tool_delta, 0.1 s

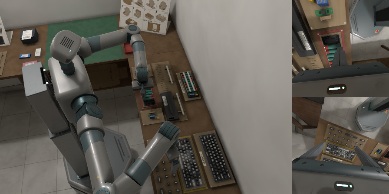R 59 1141 485, 0 100 0, -37 0 93, 128. L -68 1347 1017, -2 99 11, -98 0 -18, 0. Base. Camera 2191, -3 80 60, 100 4 0

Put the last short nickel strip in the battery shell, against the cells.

R500500500500500500500 L502500505500501500500
